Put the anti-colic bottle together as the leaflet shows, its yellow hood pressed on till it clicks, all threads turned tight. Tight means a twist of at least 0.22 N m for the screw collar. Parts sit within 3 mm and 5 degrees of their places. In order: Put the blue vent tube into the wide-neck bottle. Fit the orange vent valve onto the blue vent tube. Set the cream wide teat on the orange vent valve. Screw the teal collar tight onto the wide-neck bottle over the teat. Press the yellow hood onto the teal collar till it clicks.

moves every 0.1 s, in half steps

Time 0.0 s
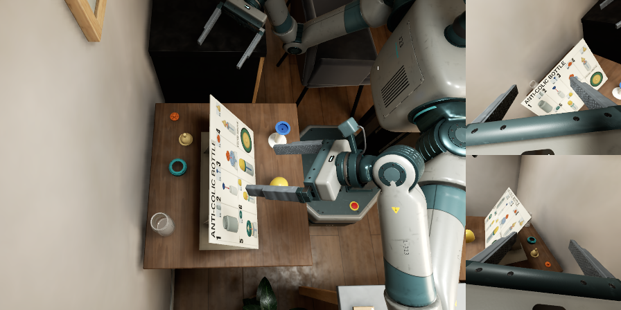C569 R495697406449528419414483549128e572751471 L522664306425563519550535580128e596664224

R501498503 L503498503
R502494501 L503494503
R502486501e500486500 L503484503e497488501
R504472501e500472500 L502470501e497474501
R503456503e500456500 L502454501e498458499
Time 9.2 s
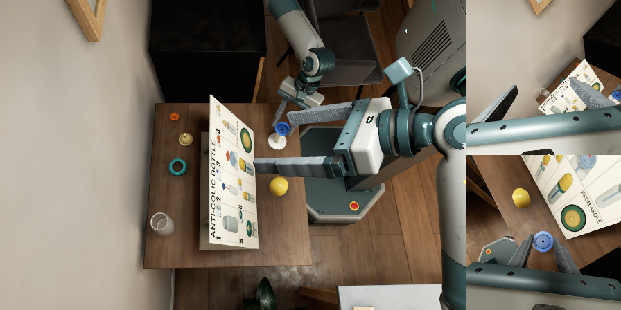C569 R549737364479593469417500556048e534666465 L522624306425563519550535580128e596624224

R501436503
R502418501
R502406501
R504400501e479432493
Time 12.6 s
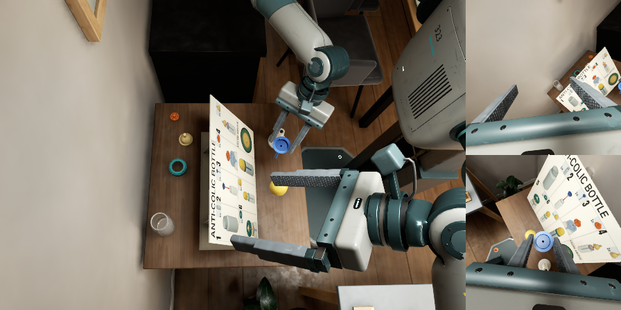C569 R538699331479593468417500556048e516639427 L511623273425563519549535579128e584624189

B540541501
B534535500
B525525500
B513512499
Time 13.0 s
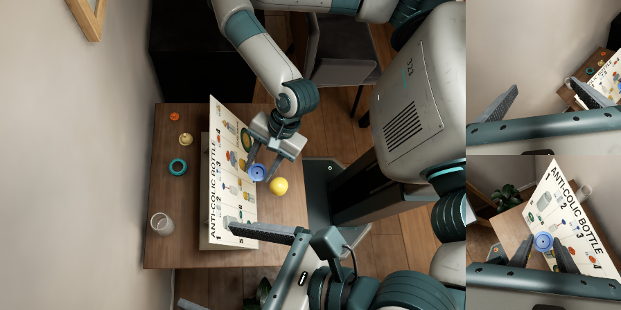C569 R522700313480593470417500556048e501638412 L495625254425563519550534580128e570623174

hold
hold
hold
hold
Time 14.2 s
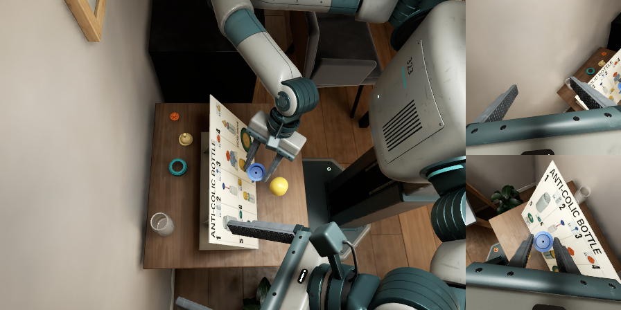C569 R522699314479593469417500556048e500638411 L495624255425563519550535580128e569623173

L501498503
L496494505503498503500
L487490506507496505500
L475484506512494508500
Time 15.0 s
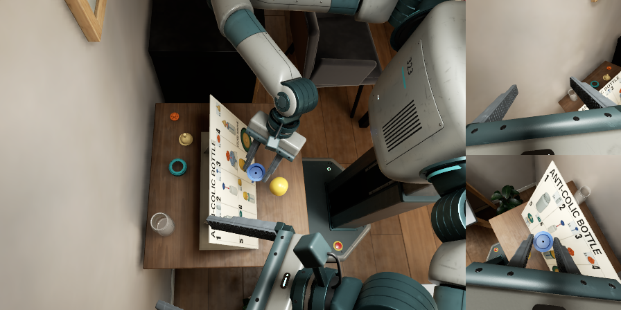C569 R522699314479593469417500556048e500638411 L487620255419554522542528586128e569625173

L426458499532488528500e512518496
L421452496533488533500e510518497
L418450492534490535500e512520496
L421450489535492538500e514524496
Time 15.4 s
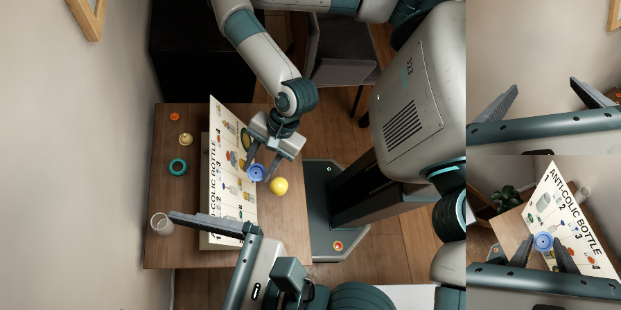C569 R522699314479593469417500556048e500638411 L474613255410536524532518593128e571627172

L426452489535496540500e517526495
L434454489532500541500e516524497
L443462495528506542500e519528494
L453472500522512540500e518524496
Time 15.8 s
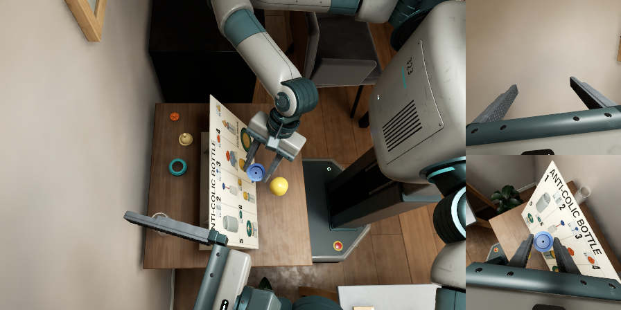C569 R522699314479593469417500556048e500638411 L462606252405512528529507596128e573631172

L465488509516518538500e518530496
L479504518511522534500e518528496
L492526529505528529500e521526495
L503550539500534523500e521522495
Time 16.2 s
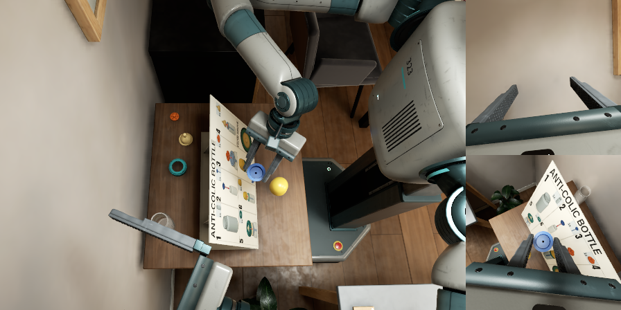C569 R522700314479593469417500556048e500638411 L457606254408491538538506592128e577635171

L516574546493540514500e520520497
L528602552487542506500e520524497
L539624552482544498500e520520497
L550646551477544492500e518516498
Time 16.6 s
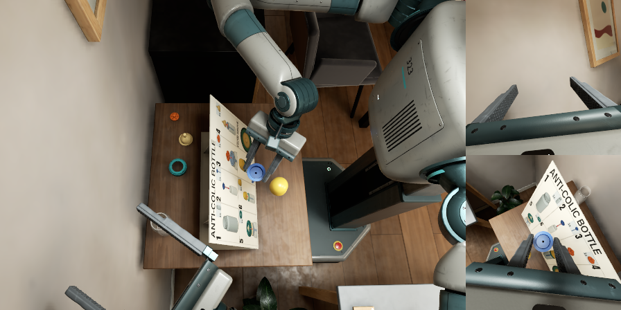C569 R522699314479593469417500556048e500638411 L460620261419488558557513581128e580638170

L561662545474546484500e518514498
L568676537472544477500e518510496
L575686527470542470500e516508497
L580686513467538467500e513506498
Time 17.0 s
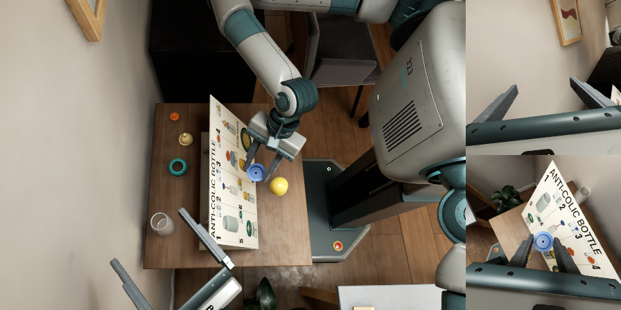C569 R522699314479593469417500556048e500638411 L469647268436505576576516563128e584640170

L584682502468534465500e513506498
L586672492468530465500e513508498
L584658485470526466500e511510500
L578640479471522467500
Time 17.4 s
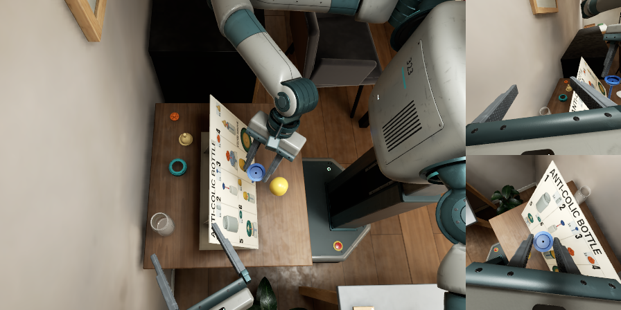C569 R522699314479593469417500556048e500638411 L482676267453529583588510546128e587641169

L569620478475518470500
L559598476477514475500
L549576481481510481500
L537552485486506486500
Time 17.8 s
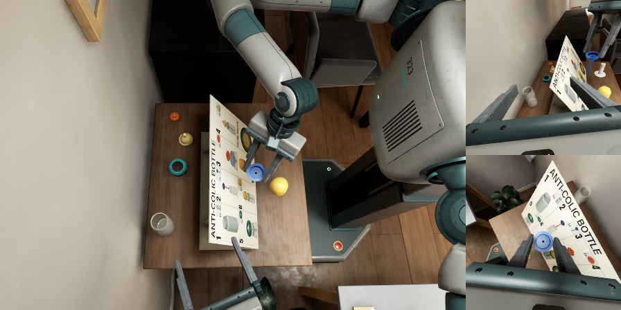C569 R522699314479593469417500556048e501638411 L492693263466546582593502537128e588641169

L524530492491504490500
hold
hold
hold
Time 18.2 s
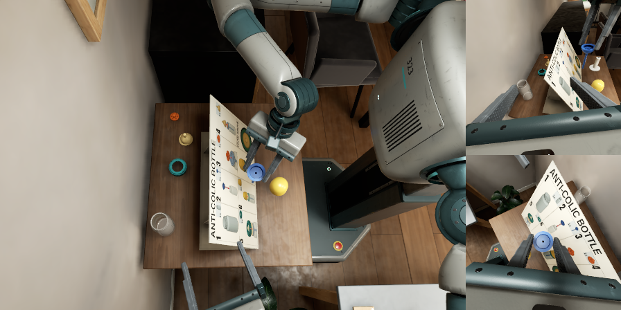C569 R522699314479593469417500556048e501638411 L495697262469550581593500536128e588641169

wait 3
L503496503
L504494506
hold
L503496503
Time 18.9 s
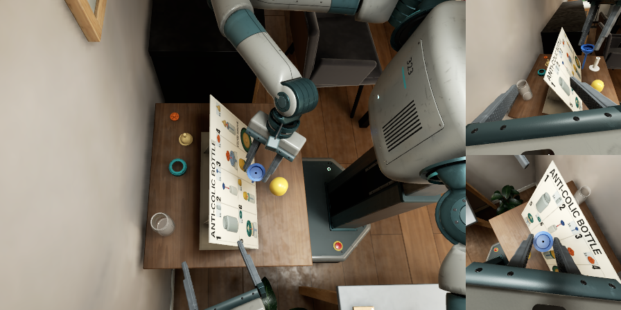C569 R522699314479593469417500556048e501638411 L495697262469550581593500536128e588641169

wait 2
R501478503500496500500 L500502483
R499454502500494500500 L491508465
R494418498500488500500 L469530449
R489392496500484500500 L445552447500500500494
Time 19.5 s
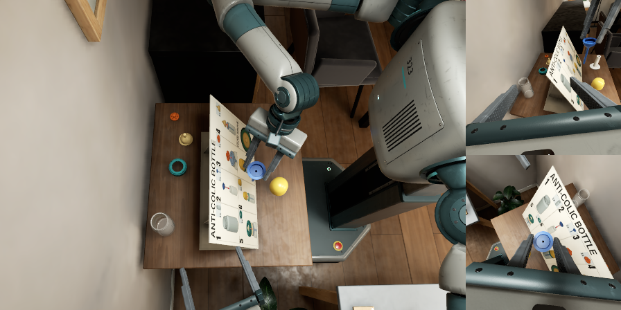C569 R522694314480593469415500553048e500634412 L493699258469550581593500536128e589641169

R477374492500480500500e502402513 L423576465
R464368487500478500500 L409590487499500502489
R445372481500476500500 L406598514499500502500
R428384475498476499500 L407602531499500502489
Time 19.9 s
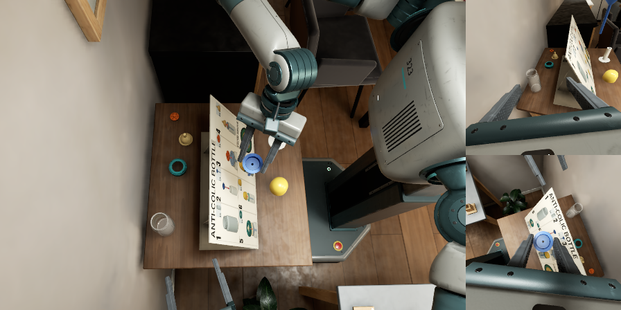C569 R516674312484593467410500543048e501619414 L480712253470550581594500535110e578653174

R408406467498476499500 L412602545
R392432464498476499500 L419602556498498499492
R380470460500476500500 L425602569
R377504459499478502500 L435598577497498501500
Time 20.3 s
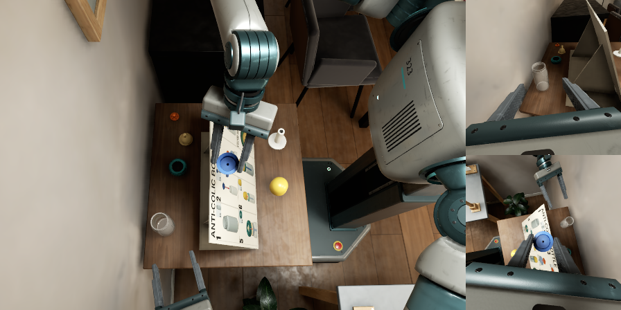C569 R500661306489593465405501531048e501614413 L466729261470549582594499535091e564667184

R382542461499478502500 L449590579
R392572464499478502500 L465578577
R411598471499476504500 L480556563
R426616476499478504500 L492536546
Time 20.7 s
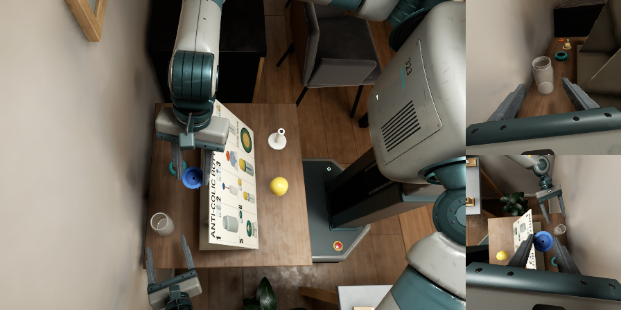C569 R482670300494593464402501518048e499622407 L459742273470550581594500535091e556677194

R445630481499478504500
R458634485499478502500 L502506513
R475630491499478502500
R487620495499482502500 L501498503
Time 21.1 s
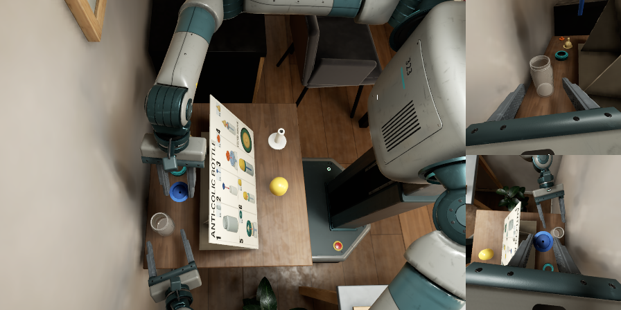C569 R473691297499593463400501505048e499636403 L458745276469550581594500535091e555679196

R494590500499486502500
R499562502
R501530503499494502500
hold
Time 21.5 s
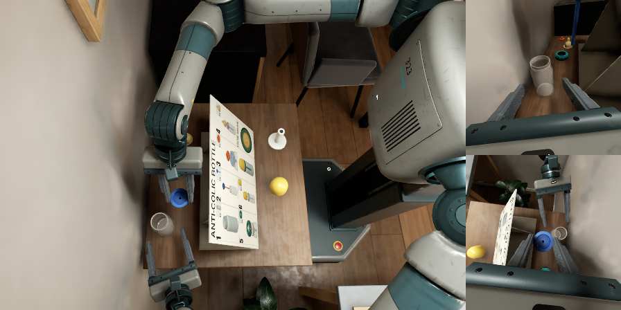C569 R472703296501593463400500499048e500643402 L458745276469550581594500535091e555679196

hold
hold
hold
L497506514
L491514526500500500497
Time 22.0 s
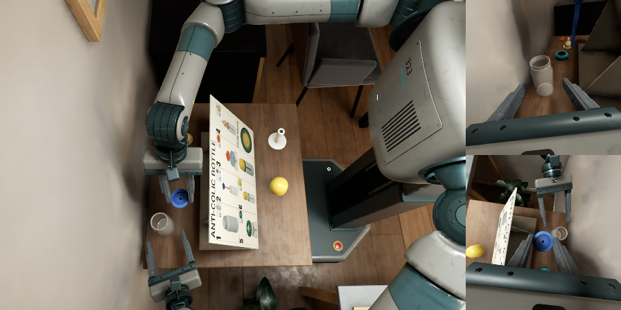C569 R472704296501593463400500498048e500644402 L458745276469550581594500535091e555679196

L485524543
R501498503 L481530555500500500495
L479532558
L481532559
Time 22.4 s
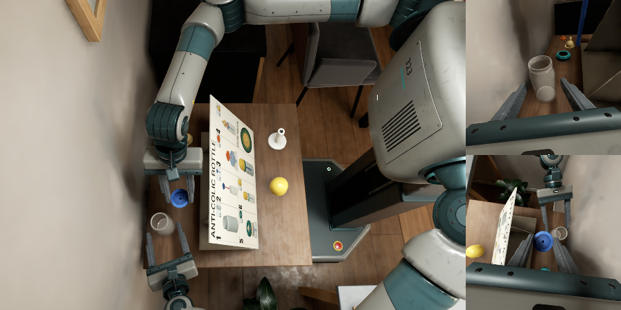C569 R472704296501593463400500498048e500644402 L455749283469550581594500535083e550683202

L486526546
L491518533
L495508520
L499502510
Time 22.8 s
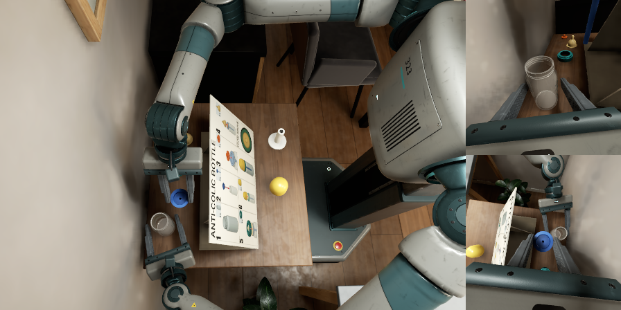C569 R472704296501593463400500498048e500644402 L453753289469550581594500535083e548686207

hold
hold
L503498503500500500471
hold
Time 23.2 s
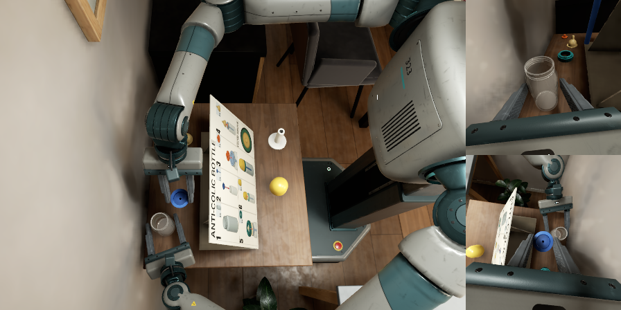C569 R472704296501593463400500498048e500644402 L453753290469550581594500535063e547686207

hold
hold
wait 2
L510490501
L523484502
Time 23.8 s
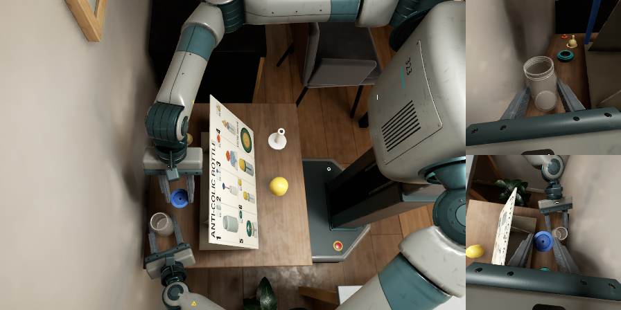C569 R472704296501593463400500498048e500644402 L453753290469550581594500535061e547686207

L538484501
L551488501
L557494501
L556498503e528492474
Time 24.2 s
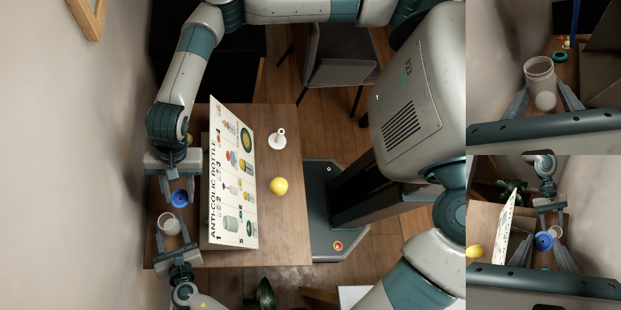C569 R472704296501593463400500498048e500644402 L460752290469550581593500536061e552685202

L544506503
L527510503
L512510502
hold
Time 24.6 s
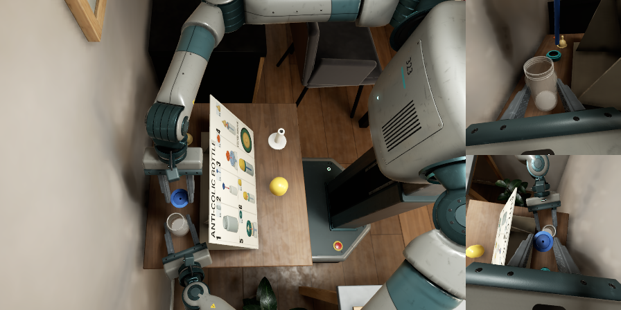C569 R472704296501593463400500498048e500644402 L465753290469550581594500535061e555684200

hold
hold
R494500487
R485504469
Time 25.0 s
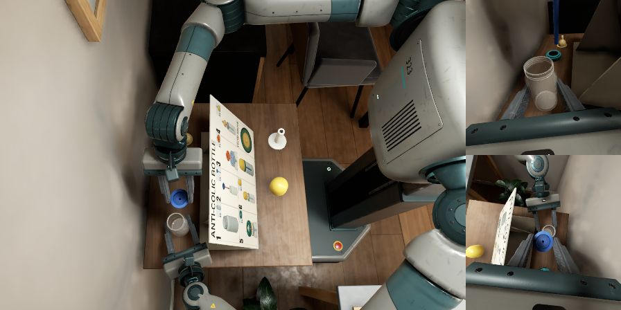C569 R472704295501593463400500498048e500644402 L465753290469550581594500535061e555684200

R474508448
R469518438
R473538450
R483560469
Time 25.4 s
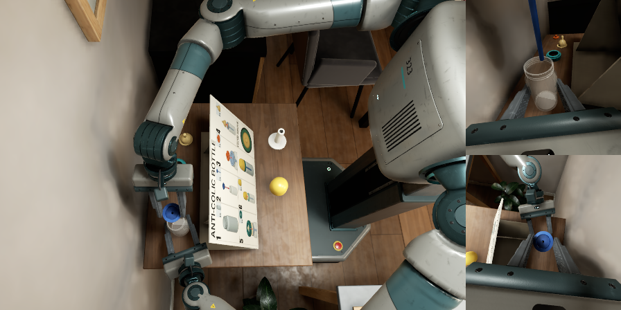C569 R467708286501593463400500498048e500645391 L465753290469549581594500535061e555684200

R493578489
R499586497
R501586503
R502580501
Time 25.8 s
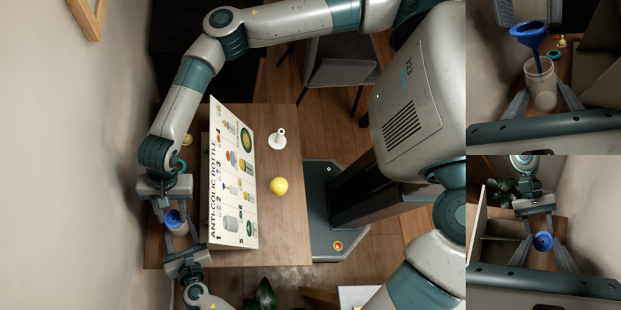C569 R466722285501593463400500498048e502652388 L465753290469550581594500535061e555684200

R502564501
R504546501
R503534503
R503526503
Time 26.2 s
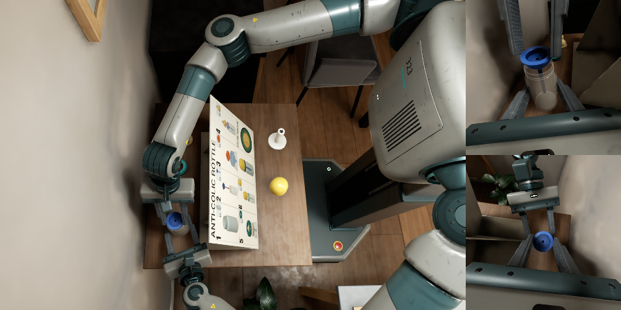C569 R466730285501593463400500498048e503657387 L465753290469550581594500535061e555684200

R501522503
R502518501
R502512501
hold
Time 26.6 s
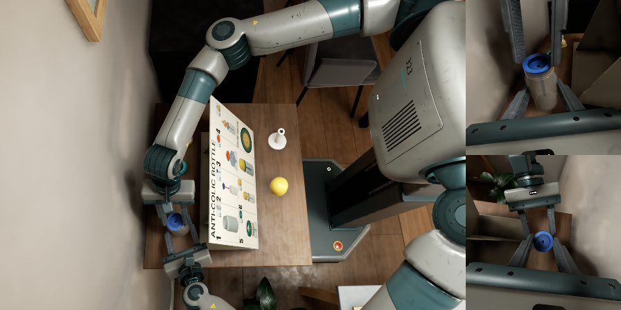C569 R466733285501593463400500498048e504659386 L465753290469550581594500535061e555684200

hold
hold
R503498503500502500520
hold
hold
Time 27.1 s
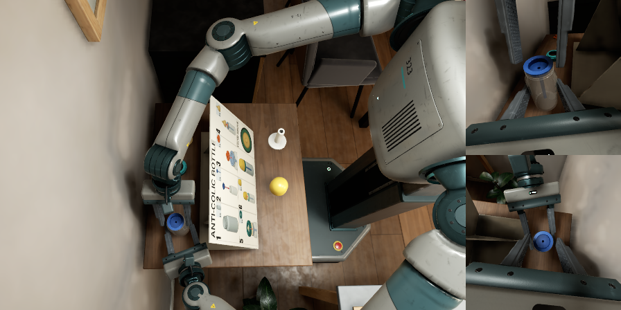C569 R466733285500593463400500499068e504659386 L465753290469550581594500535061e555684200

hold
R501496503
R496480505498502499500
R490464516498506499500
R476460549498520499500
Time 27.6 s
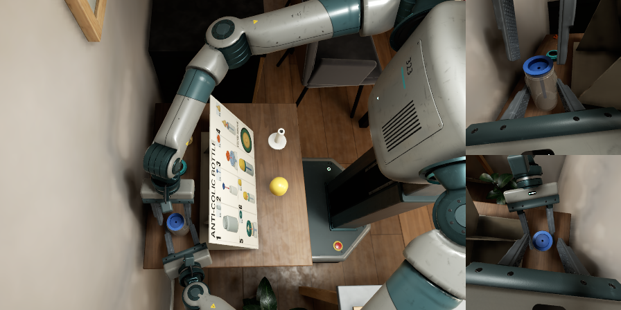C569 R465731286500593463400500500068e503658387 L465753290469550581594500535061e555684200

R467466588498532499500
R461480622497544501500
R464490640497548501497
R468500646497550501500
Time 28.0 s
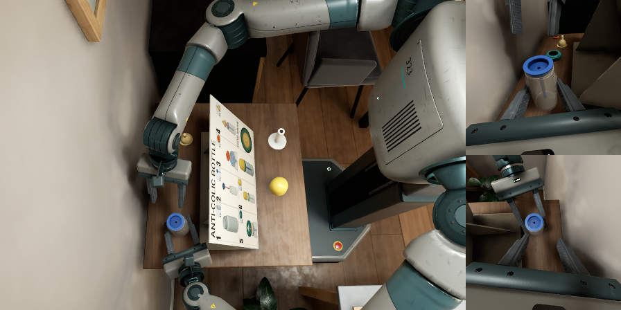C569 R460727302492592462402500520065e503656403 L465753290469550581594500535061e555684200

R473508649498550499495
R475514648498550499500e528502620
R479518651498550499494
R481520650500550500500
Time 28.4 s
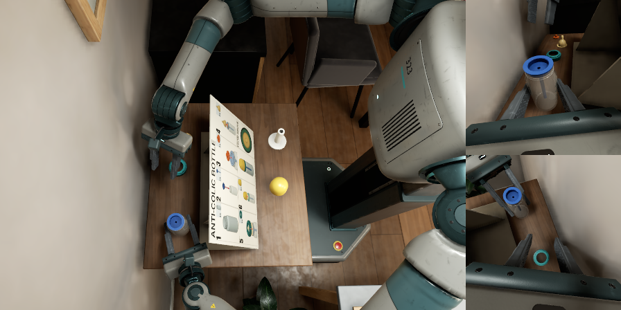C569 R455729325482592465412500547054e507657424 L465753290469550581594500535061e555684200

R483524651500550500495
R485528652499550502500
R485532652499552502494
R487534650499552502500
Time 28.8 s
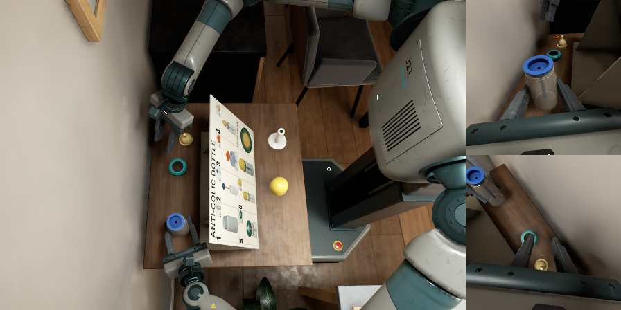C569 R452734349472592471428500570043e515659441 L465753290469550581594500535061e555684200

R491540647499550502500e554514581
R495546647499550502500
R499554642499550502500
R506560627499548502500
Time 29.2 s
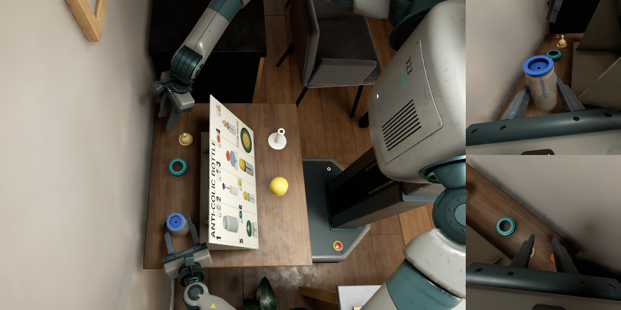C569 R451741373464591479450500587043e524662454 L465753290469550581594500535061e555684200

R512564606499542502500
R515556573499532502500
R513542541499522502500
R509524518
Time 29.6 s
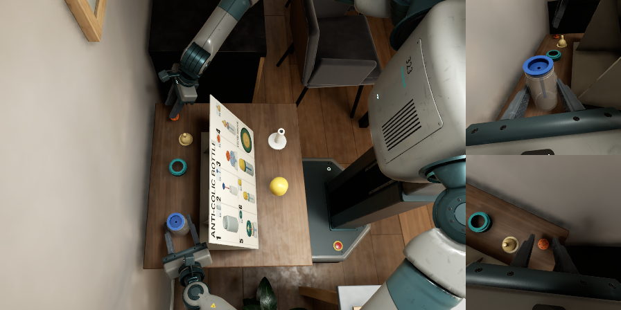C569 R452750387460591486469501595043e531667460 L465753290469550581594500535061e555684200

hold
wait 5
R503498499
hold
hold
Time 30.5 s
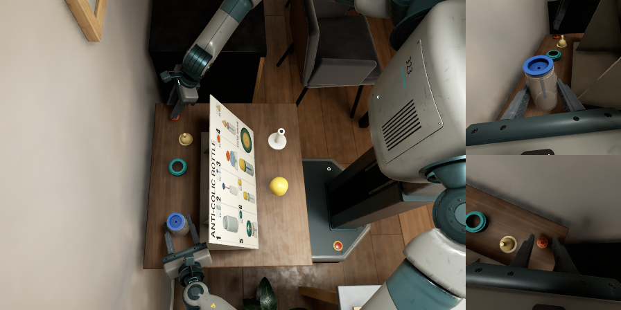C569 R453752387460591487471500596043e532668460 L465753290469550581594500535061e555684200

R501510498
R498524499500500500493
R498540499
R500548500
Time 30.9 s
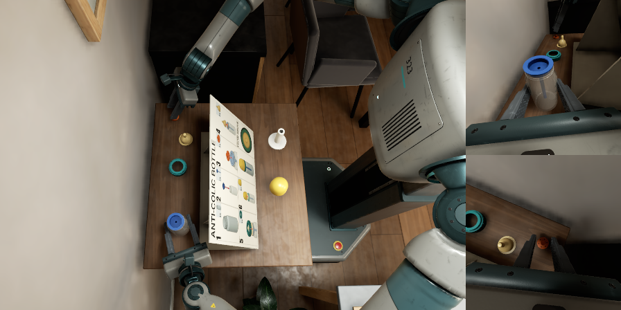C569 R453756387460591487471500596036e532669459 L465753290469550581594500535061e555684200

R502542501e495516483
R502532501
hold
R502508501500500500497
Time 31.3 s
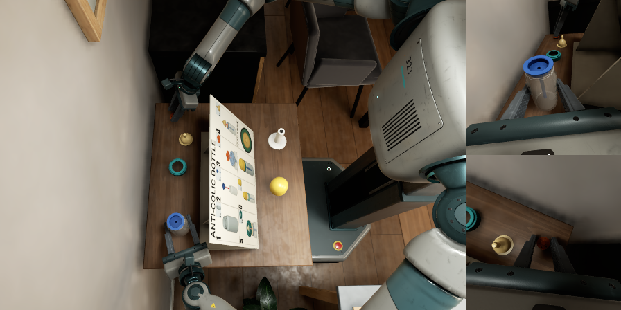C569 R452761387460591487471500596036e532672457 L465753290469550581594500535061e555684200

R502502501500500500497
hold
hold
R502498501500500500474
